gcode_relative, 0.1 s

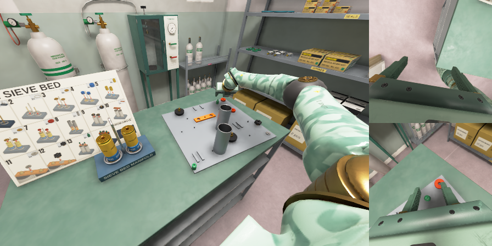R 643 -648 66, 55 -38 -74, -57 -82 0, 51. L 409 406 232, 0 0 -100, 0 -100 0, 110. Base. Head -34 40. Camera 163 -48 459, 63 -43 -65, -56 -83 0

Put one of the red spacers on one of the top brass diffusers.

T1 G91 G1 X1.0 Y-8.3 Z-1.7 A0.1 B-0.1 C-1.4 S51.1
